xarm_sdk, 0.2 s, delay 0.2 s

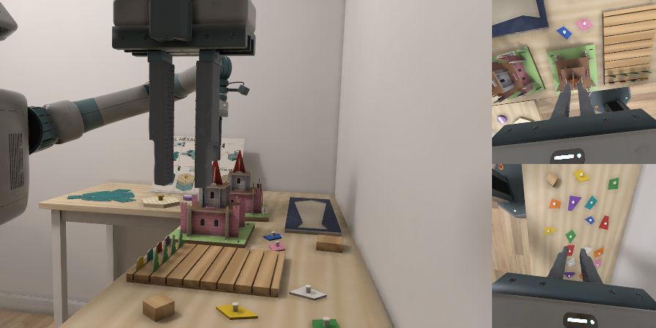R 561 -457 288, 0 0 -100, 96 -27 0, 30. L 576 280 240, 0 0 -100, -21 -98 0, 18. Base. Camera 600 -832 340, 6 99 -11, 100 -6 3
right.set_servo_cartesian([560.9, -457.5, 288.3, -180.0, 0.2, 74.4])
right.set_gripper_position(200)
left.set_servo_cartesian([576.2, 279.8, 239.8, -179.9, 0.0, -12.2])
left.set_gripper_position(121)
base.move(0.0, 0.0, 0.0)

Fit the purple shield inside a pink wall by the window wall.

right.set_servo_cartesian([560.9, -457.8, 288.2, -180.0, 0.2, 74.4])
left.set_servo_cartesian([557.4, 254.4, 289.5, -179.9, 0.0, 1.7])
base.move(0.0, -0.1, 0.0)
